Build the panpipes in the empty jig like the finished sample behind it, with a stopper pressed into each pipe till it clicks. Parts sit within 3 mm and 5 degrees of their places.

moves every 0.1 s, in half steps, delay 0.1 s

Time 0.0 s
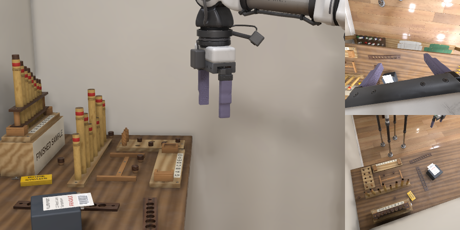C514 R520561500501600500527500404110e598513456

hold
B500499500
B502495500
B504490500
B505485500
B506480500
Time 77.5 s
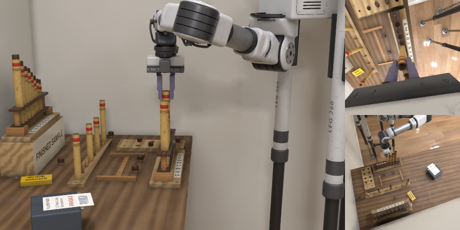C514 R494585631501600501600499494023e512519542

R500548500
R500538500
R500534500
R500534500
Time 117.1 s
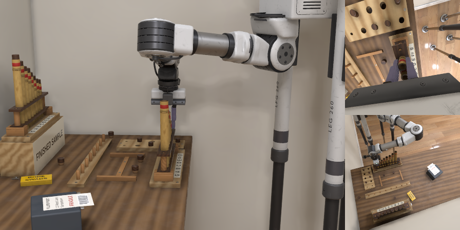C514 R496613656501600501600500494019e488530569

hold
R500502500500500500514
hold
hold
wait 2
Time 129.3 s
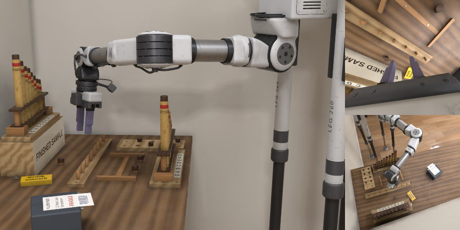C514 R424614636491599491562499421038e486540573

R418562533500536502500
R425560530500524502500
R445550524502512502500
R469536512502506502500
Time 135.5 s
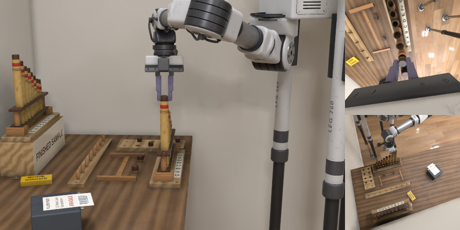C514 R493582616500599486600499494021e518515538

R498512500
R498510500
R500506500
hold
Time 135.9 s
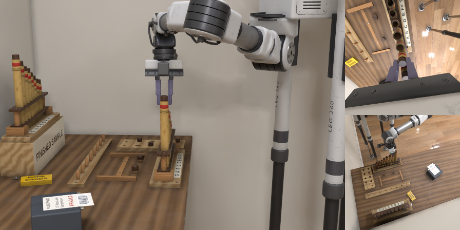C514 R493584616500599486600499494021e518516538

hold
hold
R500502500500500500514
hold
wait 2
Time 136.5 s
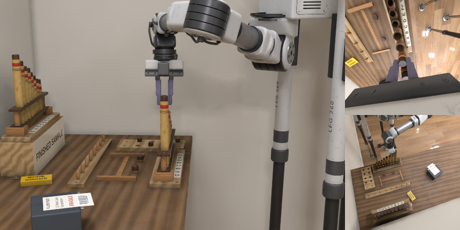C514 R493584616500599486600499494032e518516538

hold
hold
R500492500
R500480500
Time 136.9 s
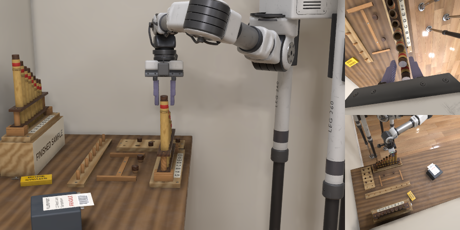C514 R493583616500599486600499494035e518516538

R499468504
R494458509502500500503
R486472522504500501500
R476504538504500499500
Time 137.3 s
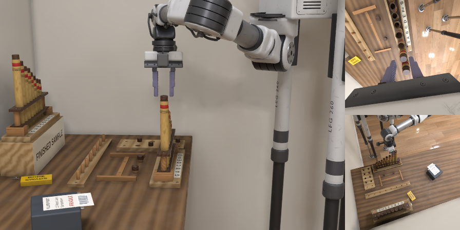C514 R492576619500599488600500494035e518513540

R466536552504500499500
R459560564506500501500
R457572567506500501500e431546550
R456574569506500501500e435550553
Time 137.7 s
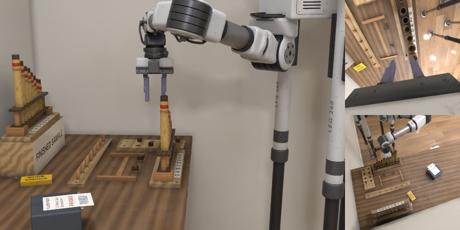C514 R483588631500600491600499494038e504519550

R456576569506500499500
R459578565508500501500
R462584558508500501500
R471592545506500501500
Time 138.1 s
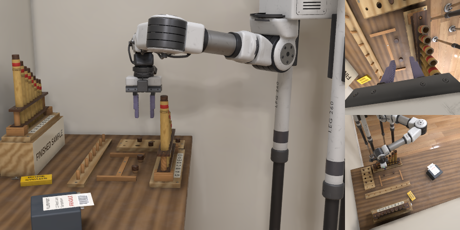C514 R474605645501600496600499494038e493530561

R480598531506500501500
R489598516506500501500
R497582506506500501500
R500554502
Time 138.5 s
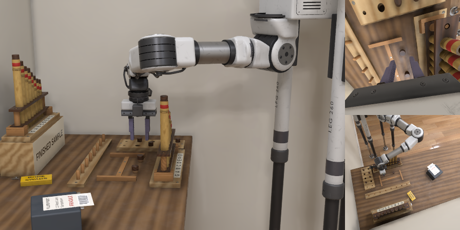C514 R472625650500600499600499494038e489541565

R500530500
hold
hold
hold
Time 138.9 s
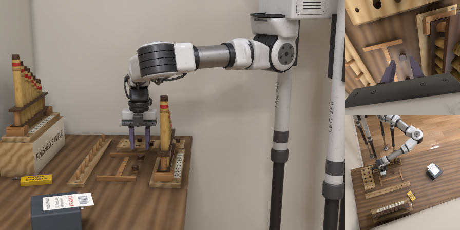C514 R472629650500600500600500494038e489544565

R500508500
R500518498
R500528498
R500532500
R502530500
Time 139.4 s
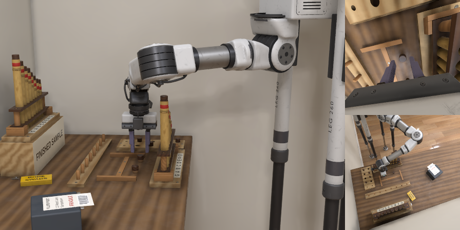C514 R472633649500600500600500494038e489546566

R502522500
hold
R500504500
R500500500500500500480
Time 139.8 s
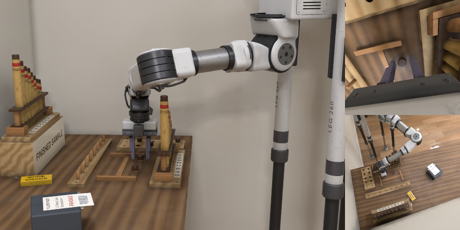C514 R472637650500600500600500494038e489548566

hold
hold
hold
hold
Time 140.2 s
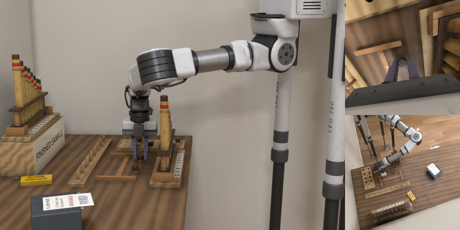C514 R472637650500600500600500494021e489548566

hold
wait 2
R500486500
R500468500
R500438500
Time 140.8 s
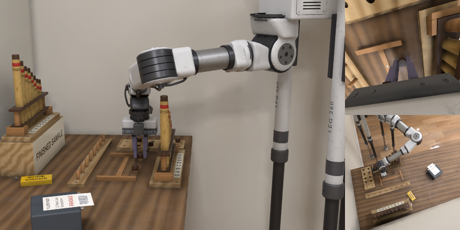C514 R472634649500600500600500494021e489546566

R500414500
R502398498
R505392495
R516394483e522450472
